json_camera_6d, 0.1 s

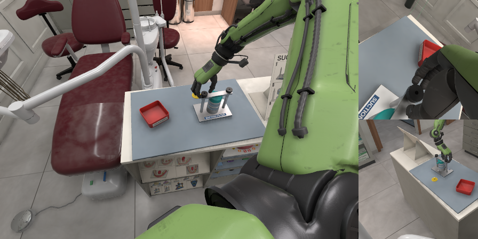R 110 -116 674, 9 55 83, -94 33 -11, 35, tips 14 22 124, 24 72 125, 6 72 126, -10 41 63. Base. Camera 633, 0 -59 -81
{"arm": {"position": [0.110, -0.116, 0.674], "rotation": [0.332, 0.766, -0.550, -0.938, 0.327, -0.111], "gripper": 0.035, "thumb": [0.014, 0.022, 0.124], "index": [0.024, 0.072, 0.125], "middle": [0.006, 0.072, 0.126], "ring": [-0.010, 0.041, 0.063]}, "base": [0.000, 0.000, 0.000]}

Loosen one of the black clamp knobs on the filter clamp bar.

{"arm": {"position": [0.109, -0.116, 0.674], "rotation": [-0.008, 0.770, -0.638, -0.998, 0.031, 0.051], "gripper": 0.035, "thumb": [0.015, 0.022, 0.125], "index": [0.024, 0.072, 0.125], "middle": [0.006, 0.073, 0.125], "ring": [-0.010, 0.040, 0.066]}, "base": [0.000, 0.000, 0.000]}
